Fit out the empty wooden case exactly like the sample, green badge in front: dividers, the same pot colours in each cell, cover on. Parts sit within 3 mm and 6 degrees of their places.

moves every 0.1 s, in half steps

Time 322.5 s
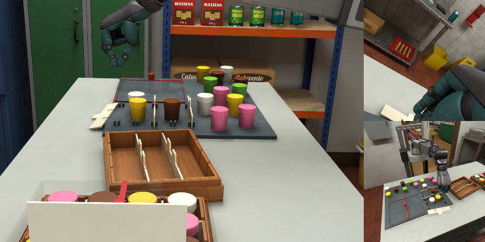C520 R463552494499600500401499516000t516543621i523554621m507552622r492530570l483531562e516507494

B517456517
B513466513
B507480508
hold
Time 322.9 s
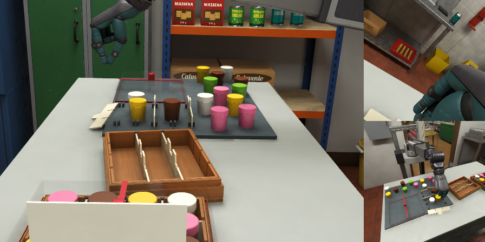C520 R457553500499600499401499513000t516543621i523554621m507552622r492530570l483531562e511507502

hold
hold
hold
hold
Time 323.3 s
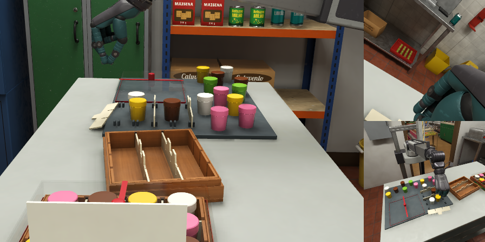C520 R457552499499600500401499512000t516543621i523554621m507552622r492530570l483531562e511507502

hold
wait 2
Rt499496502i500507502m499497498r500500499
Rt499480505i501521503m499491491r500500501l501500502
Rt499466505i497537501m499486479r500500503
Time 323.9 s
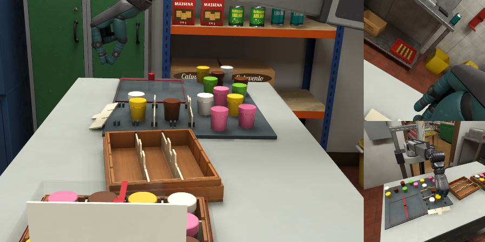C520 R457552499499600500401499512004t515537623i524563623m506549619r492530571l483531563e511507502

Rt500458501i494535498m499488472r500500505l500501504
Rt501468497i493527495m501493476r500500505l499501505
Rt500479497i494515496r499501503l499501504
Rt499488497m501500494r499501503l500501505
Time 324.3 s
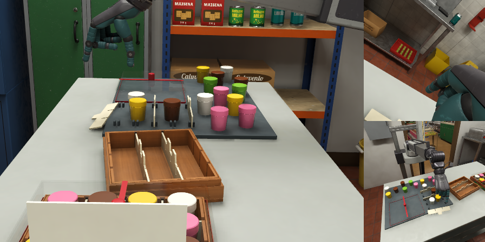C520 R457552499499600500401499512059t515495624i517601620m506536589r492530576l482532568e511507502

Rt500495498l500501502
R499504503t500501499i500498501l500500502
R493522505500500496500t500505500i500494502l500500501
R486546508500498489500t500508500i500492502
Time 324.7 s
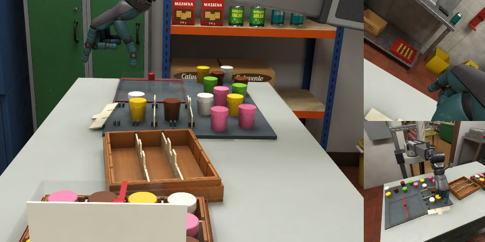C520 R457554500500600500401500512061t515492622i515601619m506536587r491531579l482532570e510508502

R480572509500498480500t500510500i500491503
R480590509501496473500t500510499i500491499
R484592507502496471500t500510493i500491494
R489580505502498475500t500511488i500491489
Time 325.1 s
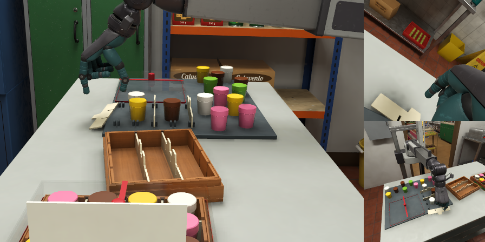C520 R454572501518598501402518510042t515505620i515588620m506536587r491531579l482532570e497520504

R495558502500498485500t500509487i501491486
R498540501499498494500t501510490i501490489
R501520502501500497500t501506495i501496494
Rt501505497i501497498
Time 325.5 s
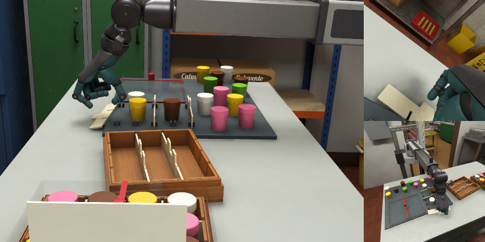C520 R454582501525597501404525509024t516518607i516577605m506536587r491531579l482532570e493527504

Rt500503499i500498499r500500499
Rt500509498i501492498m500499497r500499497l501500498
Rt500501500i500499500m500500499r500500499l500500501
Rt500499500m500500501
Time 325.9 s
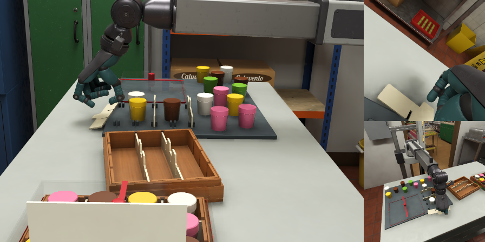C520 R454582501525597502404525510015t516524605i517572604m506536585r491531578l482532569e493527504

R498504501
R498514501m500500501
R498520501
R498524501
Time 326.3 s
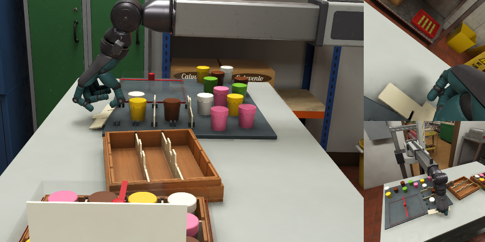C520 R453584501525597502404525510020t516521605i517575605m506536587r491531578l481532570e493529504

R500522500
R500520500
R500514500
hold
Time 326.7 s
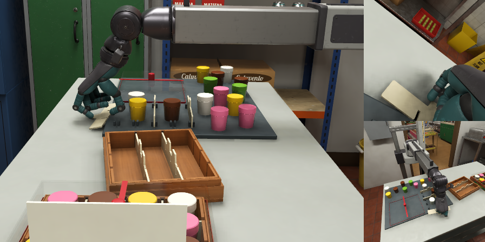C520 R453589501525597502404525510020t516521605i517575605m506536587r491531578l481532570e493533504

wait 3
R499500503
hold
R501502502
hold
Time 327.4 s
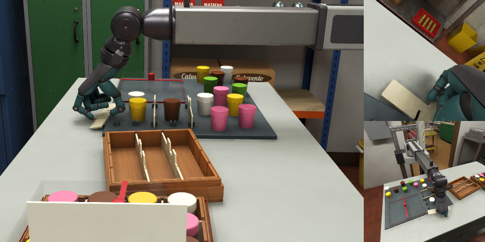C520 R453589501525597502404525510020t516521605i517575605m506536587r491531578l481532570e493533504

R500502500
R500502500
R501504502
hold
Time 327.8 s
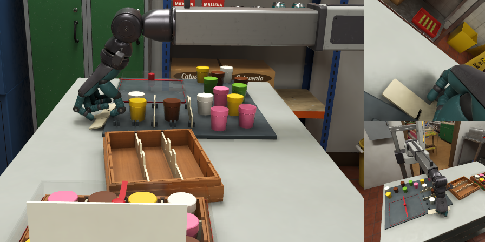C520 R454590501525597502404525510020t516521605i517575605m506536587r491531578l481532570e493534504

hold
R500502500
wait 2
Rt501501499i500499501
R501502502t501504499i500496501
Rt501504499
Rt500504499i500495500
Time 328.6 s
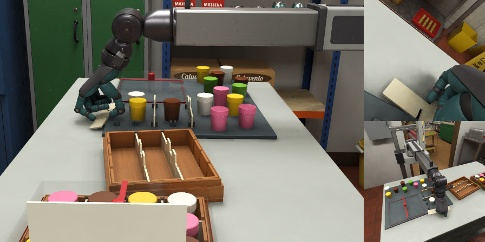C520 R454590501525597502404525510015t517524604i517572605m506536587r491531578l481532570e493534504

Rt500503500i501495500
Rt500503500i501495500
Ri500495500
R498500501t500499499i500499499
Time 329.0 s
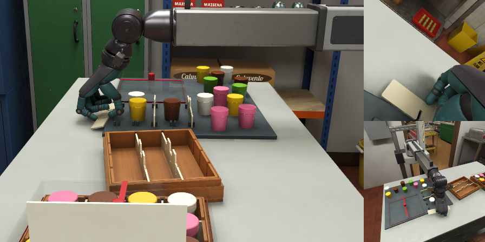C520 R454590501525597502404525510010t517526604i518567606m506536587r491531578l481532570e493534504

Rt500502498i500497498m500500498r500499498l501500499
R500502500m500498496r501499496l502500497
Rt501505499i501496499m500498496l502499496
R501502502i501495499m500498496r500499496l501499496
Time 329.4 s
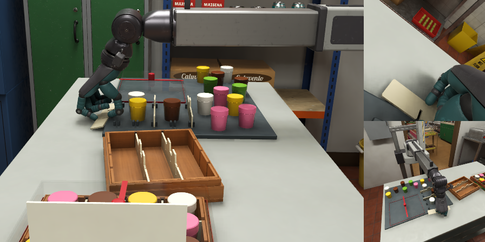C520 R454590501525597502404525510009t517527604i518566604m506535584r492531576l483532567e493534504

Rt500505498i501494498m500498496r500499496l501499496
Rt500504499i500496499m500499496r500499496
Ri501495499m500499497r500499496l501500498
Rt500504498i501495498m500500497r500499496l501500498
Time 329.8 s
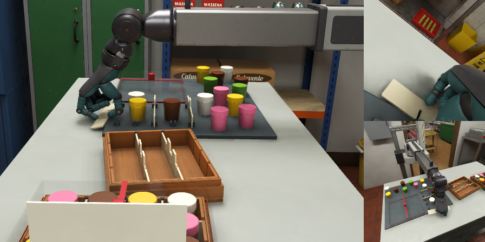C520 R454590501525597502404525509007t518527604i518566604m507533579r492529572l483530563e493534504

Rt500505498i501494498m500500497r500499496l501500498
R498504501t500506497i501493497m500499496r500500496l501500498
hold
Rm500499496r500500496l500500498
hold
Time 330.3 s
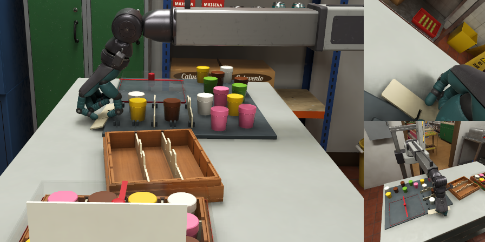C520 R454590501525597502404525509006t518528605i518565604m507532573r492529567l483530559e493534504

hold
R498498501m500501498r500500497l501501499
R498494501
R501492502
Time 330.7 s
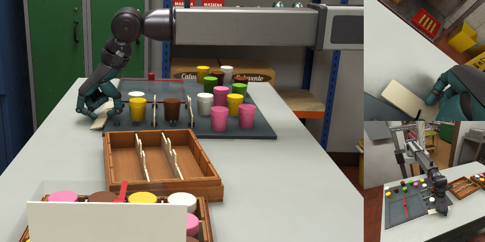C520 R454589501525597502404525509006t518528604i518566605m507533571r492529565l483531557e493533504

R501490502
R501486502
R498482501
R498480501
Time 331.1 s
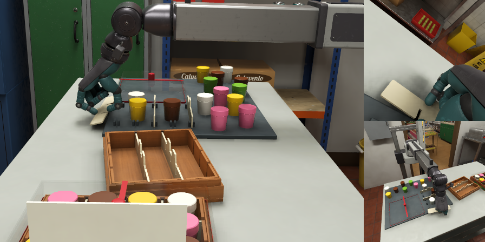C520 R454586501525597502404525510006t518528604i518566605m507533571r492529565l483531557e493531504

R500478500
R501476502
R501474502
R498472501
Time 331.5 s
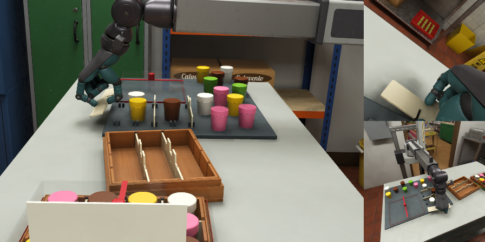C520 R454580501525597502404525510006t518528604i518566605m507533571r492529565l483531557e493526504

R498472501
R500472500
R501470502
R499470503
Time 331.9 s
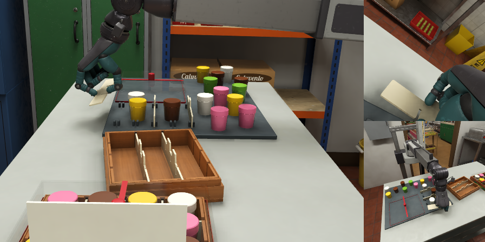C520 R454574501525597502404525510006t518528604i518566605m507533571r492529565l483531557e493521504

R499470503
R501466506
R502464510
R503462512
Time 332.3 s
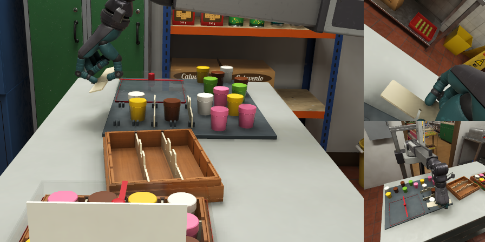C520 R454567503525597502404525510006t518528604i518566605m507533571r492529565l483531557e493515505

R505464515500502500500
R508474529499508503500
R512486543499514503500
R515492550501518502500
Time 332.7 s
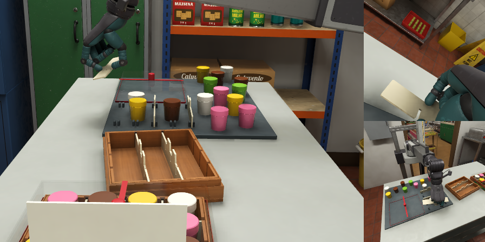C520 R456562509524597499404524516006t518528604i518566605m507533571r492529565l483531557e496510509

R514492551501518502500
R514494553502520504500
R516498552500522504500
R516500552500524504500
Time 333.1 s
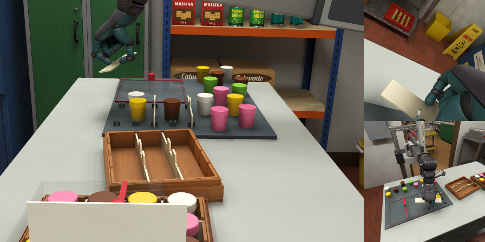C520 R460561520521598496407521532006t518528604i518566605m507533571r492529565l483531557e500509516

R514500553502524504500i501491496m500500499r499500498
R514500546502524504500
R513500545502524504500
R513500545503522503500
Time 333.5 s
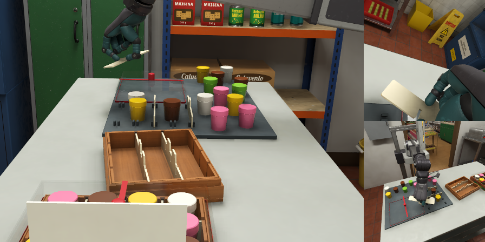C520 R462561531517598493414518548006t518528604i518566605m507533570r492529564l483531557e504510522

R515500544503522503500
R514500542502524504500
R512500543502524504500
R511500541503524503500
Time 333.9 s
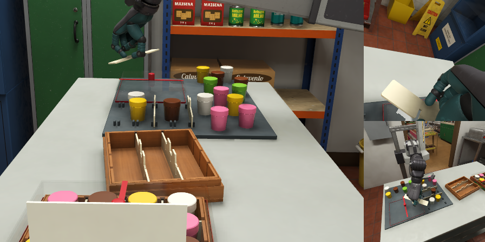C520 R465561540513599492423515563006t518528604i518566605m507533570r492529564l483531557e507511527

R513500540503524503500
R513500540503524503500
R513500540503522503500
R511500541503522503500
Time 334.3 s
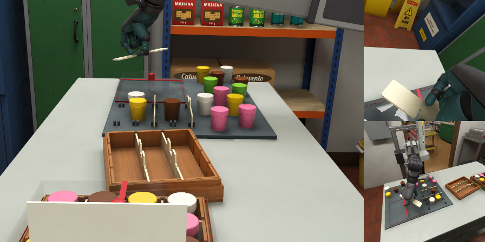C520 R468561548509599492435512575006t518528604i518566605m507533570r492529564l483531557e509511531

R511500541503524503500
R513502540503524503500
R513502540503524503500
R512500543503524501500
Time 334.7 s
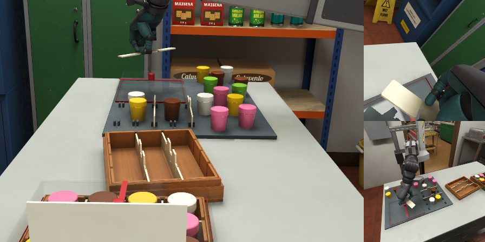C520 R471561557505600493450509586006t518528604i518566605m507533570r492529564l483531557e510512535

R512500543504524500500
R512500543505524502500
R513500545505522502500
R514500546504522500500
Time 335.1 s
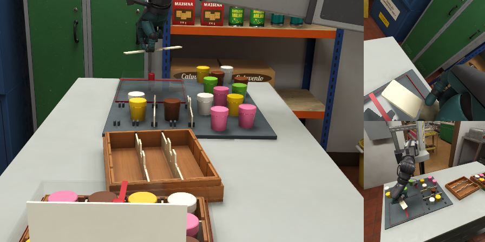C520 R474561567503600495466505594006t518528604i518566605m507533570r492529564l483531557e510513540

R514500546503524501500
R515500550503524503500t499505498
R516500552505522502500
R515500554504522500500
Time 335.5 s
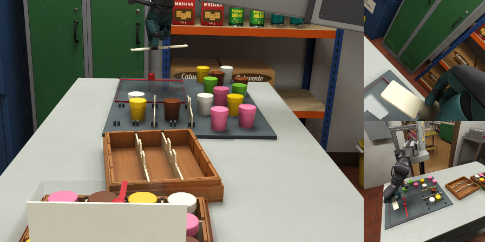C520 R477561578500600498482502598006t518528605i518566605m507533570r492529564l483531557e510513546

R514502551504520500500
R512510543504514500500
R511518535502508499500
R508522529500506500500
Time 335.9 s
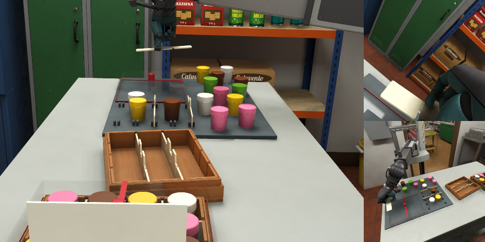C520 R480564587500600499492501600006t518528605i518565605m507533570r492529564l483531557e510515553

R508522527502506499500
R505522517
R501520508
R499518503
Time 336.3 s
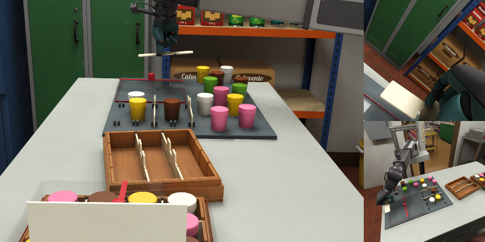C520 R481568590500600500494500600006t518528605i518565605m507533570r492529564l483531557e510520556

R500516500t499506497
R500510500
hold
hold
hold
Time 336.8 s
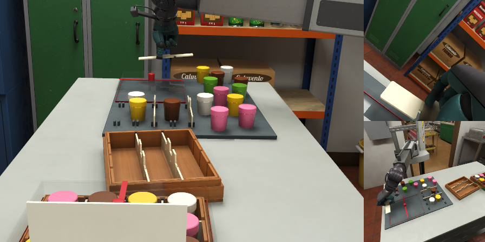C520 R481570590500600500494500600006t517528605i518565605m507533570r492529564l483531557e510522556

R497504499500502500500
R497508499
R497512499500502500500
R498516501
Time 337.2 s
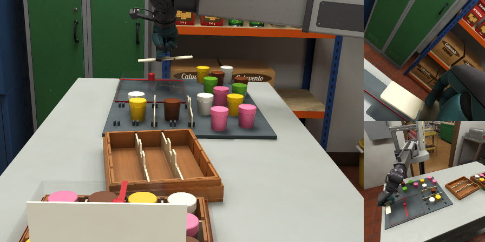C520 R481572590500600500495500600006t517528605i518566605m507533570r492529564l483531557e510523556

R500520500
R500522500
R500520500
R500518500
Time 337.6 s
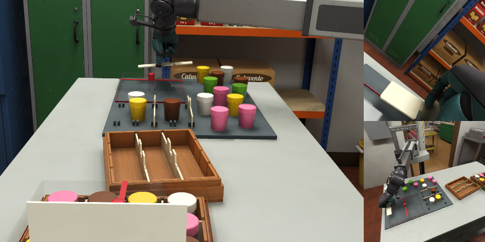C520 R481577590500600500495500600006t517528605i518566605m507533570r492529564l483531557e510527556

R500510500
hold
R497500499
hold
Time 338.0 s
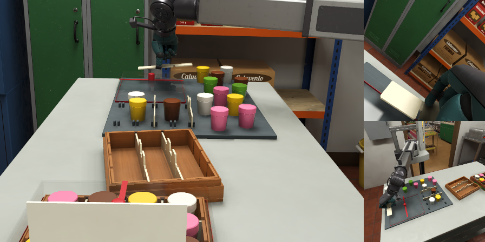C520 R480577590500600500495500600006t517528605i518566605m507533570r492529564l483531557e510528556

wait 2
R500502500
R500506500
R500510500
R498512501
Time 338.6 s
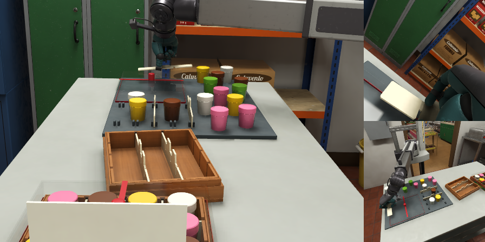C520 R481579590500600500495500600006t517528605i518566605m507533570r492529564l483531557e510529556

R498512501
R500512500
R500510500
R500506500
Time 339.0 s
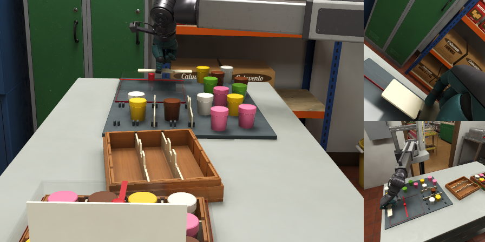C520 R480581590500600500495500600006t517528605i518565605m507533570r492529564l483531557e510531556

R500500500
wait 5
Rt499504498i501495498r500500499l501500500
Rt500501500i500499500r500500499l501500500
Rt500499500i500501500r499500500l500500501
Rr499500500l500500501
